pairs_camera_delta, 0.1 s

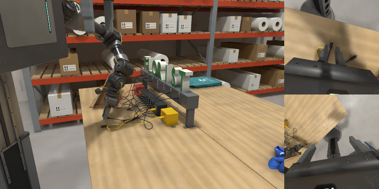R -100 -165 484, 1 95 32, -20 31 -93, 110. L -205 120 1106, -33 92 18, -32 -30 90, 22. Base. Camera 530, -1 -95 -32

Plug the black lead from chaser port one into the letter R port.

R: position x=+0 y=+0 z=+0 | L: position x=-1 y=+3 z=+1 | base forward=+0 left=+0 turn_left=+0.0
